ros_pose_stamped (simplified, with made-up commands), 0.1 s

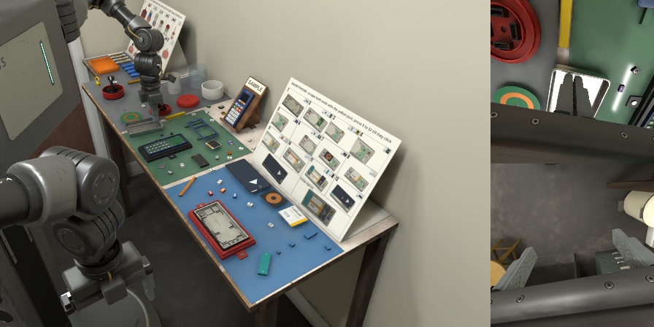R 400 -329 179, 0 0 -100, 73 68 0, 110. L 179 553 30, -1 0 -100, 54 -84 0, 2. Base. Camera 666 -714 797, -10 80 -60, 99 12 0
right_pose: {position: {x: 0.3996, y: -0.3293, z: 0.1788}, orientation: {x: -0.397, y: -0.918, z: -0.001, w: 0.001}}
right_gripper: {position: 0.1100}
left_pose: {position: {x: 0.1793, y: 0.5532, z: 0.0297}, orientation: {x: 0.959, y: 0.283, z: -0.003, w: 0.001}}
left_gripper: {position: 0.0018}
base: {forward: 0.0000, left: 0.0000, turn_left: 0.000}

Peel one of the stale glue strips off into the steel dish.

right_pose: {position: {x: 0.3999, y: -0.3294, z: 0.1783}, orientation: {x: -0.397, y: -0.918, z: -0.001, w: 0.001}}
left_pose: {position: {x: 0.1784, y: 0.5532, z: 0.0216}, orientation: {x: 0.959, y: 0.283, z: -0.003, w: 0.001}}
left_gripper: {position: 0.0028}
